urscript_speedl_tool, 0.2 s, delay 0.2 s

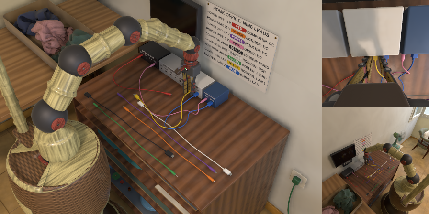R 114 1322 1422, 0 100 -1, 67 -1 -74, 22. Base. Camera 2063, -2 71 70, 100 2 0

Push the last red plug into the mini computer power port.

speedl(in_tool([-0.002, 0.000, -0.062, 0.00, 0.00, 0.02]), a=5)
rq_move(215)
set_base([0.000, 0.000, 0.00])
